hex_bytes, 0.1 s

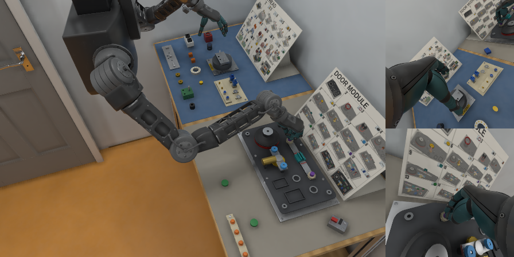R 317 1019 780, 0 100 0, 97 0 -24, 0, tips 16 43 123, 24 55 124, 6 52 124, -10 41 58. L 25 843 1268, 0 100 -1, -100 0 10, 96, tips 15 12 123, 21 -106 124, 4 -106 125, -13 -107 122. Base. Camera 1097, -6 77 64, 100 8 0

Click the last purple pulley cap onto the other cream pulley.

8007FC7FC800800800FFF7F87B880C80383E8138018468128007FF831800800800800800800000800800800800800800800800800800800800800800800
